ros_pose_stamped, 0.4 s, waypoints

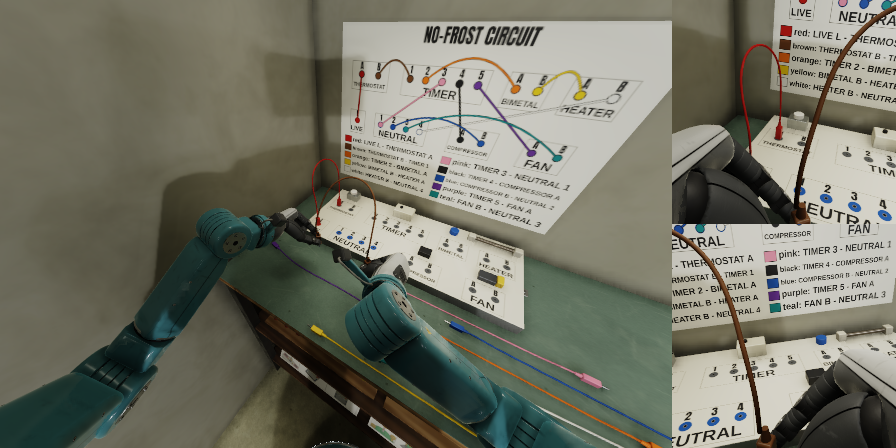R 458 -35 132, 58 40 -71, 57 -82 0, 1, tips 16 35 125, 16 57 127, 6 45 64. L 532 96 133, 12 -70 -71, -99 -17 0, 1, tips 15 -36 125, 16 -58 126, 7 -45 64. Base. Camera 148 10 525, 74 7 -66, 10 -100 0
right_pose: {position: {x: 0.4577, y: -0.0346, z: 0.1322}, orientation: {x: -0.881, y: -0.277, z: -0.365, w: 0.115}}
right_gripper: {position: 0.0012}
right_thumb: {thumb_x: 0.0159, thumb_y: 0.0349, thumb_z: 0.1249}
right_index: {index_x: 0.0157, index_y: 0.0571, index_z: 0.1269}
right_middle: {middle_x: 0.0064, middle_y: 0.0451, middle_z: 0.0638}
left_pose: {position: {x: 0.5315, y: 0.0963, z: 0.1326}, orientation: {x: 0.707, y: -0.594, z: 0.293, w: 0.248}}
left_gripper: {position: 0.0009}
left_thumb: {thumb_x: 0.0154, thumb_y: -0.0356, thumb_z: 0.1248}
left_index: {index_x: 0.0157, index_y: -0.0579, index_z: 0.1258}
left_middle: {middle_x: 0.0066, middle_y: -0.0450, middle_z: 0.0643}
base: {forward: 0.0000, left: 0.0000, turn_left: 0.000}

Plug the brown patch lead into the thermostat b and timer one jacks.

right_pose: {position: {x: 0.4570, y: -0.0360, z: 0.1325}, orientation: {x: -0.881, y: -0.277, z: -0.366, w: 0.115}}
right_gripper: {position: 0.0000}
right_thumb: {thumb_x: 0.0171, thumb_y: 0.0437, thumb_z: 0.1226}
right_index: {index_x: 0.0171, index_y: 0.0479, index_z: 0.1243}
right_middle: {middle_x: 0.0064, middle_y: 0.0451, middle_z: 0.0639}
left_pose: {position: {x: 0.5308, y: 0.0948, z: 0.1330}, orientation: {x: 0.707, y: -0.594, z: 0.293, w: 0.247}}
left_gripper: {position: 0.0006}
left_thumb: {thumb_x: 0.0160, thumb_y: -0.0436, thumb_z: 0.1226}
left_index: {index_x: 0.0169, index_y: -0.0497, index_z: 0.1231}
left_middle: {middle_x: 0.0065, middle_y: -0.0450, middle_z: 0.0636}
base: {forward: 0.0106, left: 0.0291, turn_left: 0.060}
